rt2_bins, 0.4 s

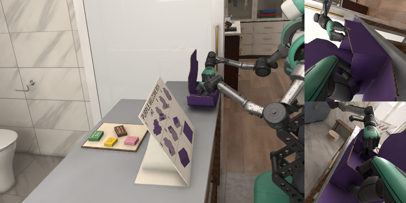R 518 -149 32, -2 32 -95, -1 95 32, 0, tips 15 40 123, 27 52 125, 3 53 125, -10 41 57, -21 40 52. L 554 67 40, 59 -12 -80, 2 99 -14, 0, tips 12 -40 123, 27 -51 125, 4 -52 124, -11 -43 56, -22 -42 51. Base. Camera 299 1531 645, 32 -87 -38, -95 -31 -8

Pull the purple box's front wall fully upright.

0 128 132 126 118 151 135 255 128 128 128 128 128 128 128 129 130 127 130 127 128 129 127 128 129 128 128 128 128 255 127 128 129 127 127 129 128 128 128 128 128 128 128 128 128 128 128 128
